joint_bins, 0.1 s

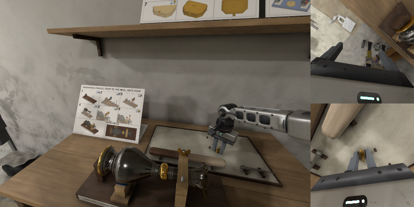R joints 92 50 -110 63 -80 73 -112, 534 -404 22, 1 0 -100, 84 54 1, 22. L joints 148 57 -123 102 -59 101 -141, 380 300 308, 0 0 -100, 0 -100 0, 110. Torso joints 394. Base. Camera 131 -17 463, 90 -17 -39, -19 -98 0

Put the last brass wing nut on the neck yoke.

128 128 128 128 128 128 128 0 128 128 128 128 128 128 128 255 128 128 128 128
